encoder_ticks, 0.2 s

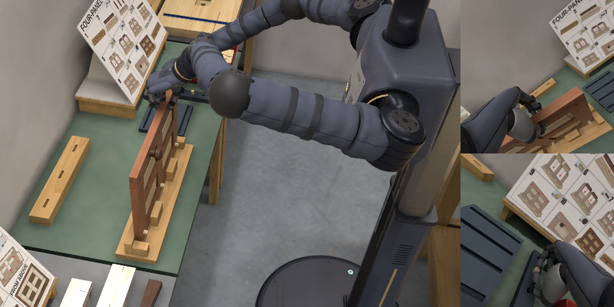R joints 55 51 -89 58 55 -17 38, 628 -452 840, 8 -1 -100, 99 -8 8, 2, tips 18 34 106, 19 59 108, 6 44 74, -10 40 66, -22 39 60. L joints 105 4 -115 87 67 -61 89, 584 -70 1102, 0 0 -100, -100 9 0, 14, tips 15 -30 124, 24 -58 126, 6 -59 125, -9 -41 58, -21 -41 52. Torso joints 830. Camera 353 1106 2125, 3 -71 -71, -99 -9 5
2670,2632,1035,2703,2674,1856,2483,2,18,34,106,19,59,108,6,44,74,-10,40,66,-22,39,60,3243,2096,740,3036,2808,1352,3060,14,15,-30,124,24,-58,126,6,-59,125,-9,-41,58,-21,-41,52,830

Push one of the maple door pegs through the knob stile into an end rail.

2670,2631,1035,2703,2675,1856,2482,1,18,34,105,19,58,107,6,44,74,-10,40,66,-21,39,60,3242,2095,740,3035,2809,1352,3059,0,16,-47,119,22,-49,123,6,-53,122,-10,-42,56,-21,-41,52,830
